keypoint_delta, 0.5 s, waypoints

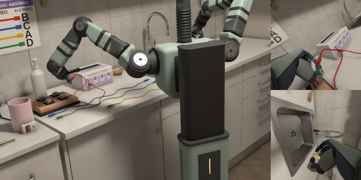R 345 391 1993, 38 81 45, -76 -1 65, 12, tips 14 22 91, 15 57 91, 5 36 62, -9 33 55. L -390 516 1701, 18 87 45, 34 38 -86, 1, tips 18 -27 90, 16 -45 92, 5 -37 53, -8 -37 47. Base. Camera 614, -3 33 94, 100 8 0

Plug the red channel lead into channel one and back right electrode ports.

R500500500503501498497500504t500499500i500500500m500500500r500500500 L550519535478514471500519465t500492497i502509494m500500500r500500500 B500500500
